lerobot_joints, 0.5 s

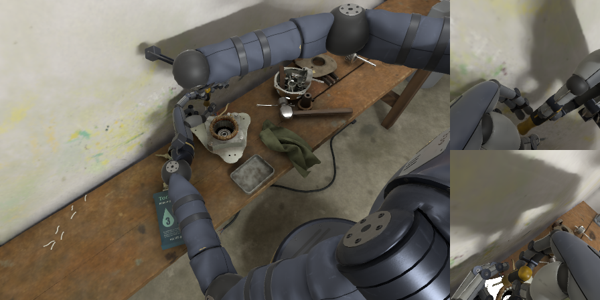R joints 84 -18 -90 49 51 -109 132, 593 91 191, 15 2 -99, 39 -92 4, 14, tips 15 31 124, 24 61 125, 7 60 125, -10 44 56, -22 42 51. L joints 20 28 -27 81 130 -31 -15, 601 94 147, 7 -100 -6, -99 -6 -14, 29, tips 15 -25 125, 24 -68 125, 6 -69 126, -10 -40 66, -21 -39 59. Torso joints 625. Base. Camera 137 405 783, 41 -33 -85, -66 -75 -3
{"right_j1.pos": 84.1, "right_j2.pos": -18.4, "right_j3.pos": -90.4, "right_j4.pos": 49.4, "right_j5.pos": 50.5, "right_j6.pos": -109.4, "right_j7.pos": 132.5, "right_grip.pos": 15, "right_thumb_x.pos": 15.4, "right_thumb_y.pos": 31.1, "right_thumb_z.pos": 124.3, "right_index_x.pos": 24.0, "right_index_y.pos": 60.6, "right_index_z.pos": 125.2, "right_middle_x.pos": 6.6, "right_middle_y.pos": 59.7, "right_middle_z.pos": 124.6, "right_ring_x.pos": -9.9, "right_ring_y.pos": 43.5, "right_ring_z.pos": 55.6, "right_little_x.pos": -22.0, "right_little_y.pos": 41.9, "right_little_z.pos": 51.0, "left_j1.pos": 20.4, "left_j2.pos": 28.1, "left_j3.pos": -27.2, "left_j4.pos": 80.7, "left_j5.pos": 130.1, "left_j6.pos": -30.7, "left_j7.pos": -15.3, "left_grip.pos": 30, "left_thumb_x.pos": 15.2, "left_thumb_y.pos": -25.0, "left_thumb_z.pos": 124.7, "left_index_x.pos": 23.7, "left_index_y.pos": -68.3, "left_index_z.pos": 125.4, "left_middle_x.pos": 6.1, "left_middle_y.pos": -68.9, "left_middle_z.pos": 125.6, "left_ring_x.pos": -9.7, "left_ring_y.pos": -40.3, "left_ring_z.pos": 65.7, "left_little_x.pos": -21.4, "left_little_y.pos": -38.9, "left_little_z.pos": 59.2, "t1.pos": 624.6, "forward.pos": 0.0, "left.pos": 0.0, "turn_left.pos": 0.0}

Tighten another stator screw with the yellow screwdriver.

{"right_j1.pos": 84.4, "right_j2.pos": -20.4, "right_j3.pos": -90.2, "right_j4.pos": 44.3, "right_j5.pos": 52.7, "right_j6.pos": -110.4, "right_j7.pos": 135.4, "right_grip.pos": 0, "right_thumb_x.pos": 17.0, "right_thumb_y.pos": 43.0, "right_thumb_z.pos": 121.1, "right_index_x.pos": 22.8, "right_index_y.pos": 55.0, "right_index_z.pos": 123.5, "right_middle_x.pos": 6.3, "right_middle_y.pos": 55.1, "right_middle_z.pos": 122.9, "right_ring_x.pos": -10.0, "right_ring_y.pos": 43.7, "right_ring_z.pos": 55.3, "right_little_x.pos": -21.7, "right_little_y.pos": 41.9, "right_little_z.pos": 51.1, "left_j1.pos": 20.5, "left_j2.pos": 28.1, "left_j3.pos": -27.2, "left_j4.pos": 80.8, "left_j5.pos": 130.1, "left_j6.pos": -30.7, "left_j7.pos": -15.2, "left_grip.pos": 30, "left_thumb_x.pos": 15.4, "left_thumb_y.pos": -25.1, "left_thumb_z.pos": 124.7, "left_index_x.pos": 23.7, "left_index_y.pos": -68.4, "left_index_z.pos": 125.3, "left_middle_x.pos": 6.1, "left_middle_y.pos": -69.0, "left_middle_z.pos": 125.6, "left_ring_x.pos": -9.7, "left_ring_y.pos": -40.1, "left_ring_z.pos": 65.2, "left_little_x.pos": -21.2, "left_little_y.pos": -39.0, "left_little_z.pos": 59.3, "t1.pos": 624.2, "forward.pos": 0.0, "left.pos": 0.1, "turn_left.pos": 0.0}
